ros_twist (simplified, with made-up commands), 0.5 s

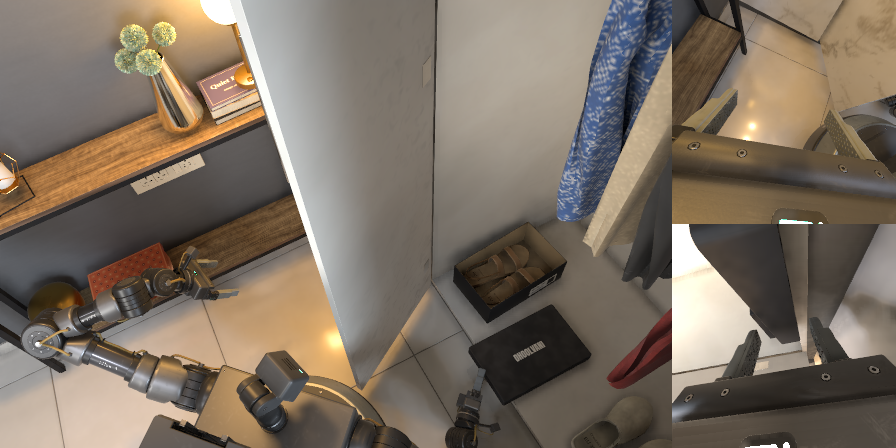R 453 -429 97, 100 -6 0, 0 0 -100, 62. L 371 307 533, 56 -39 -73, -55 -83 2, 110. Camera -165 -417 1899, 48 29 -83, 33 -93 -13

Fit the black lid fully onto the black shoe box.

right_twist: {linear: {x: 0.014, y: -0.020, z: 0.000}, angular: {x: 0.00, y: 0.00, z: -0.01}}
right_gripper: {position: 0.062}
left_twist: {linear: {x: 0.000, y: 0.000, z: 0.000}, angular: {x: 0.00, y: 0.00, z: 0.00}}
left_gripper: {position: 0.110}
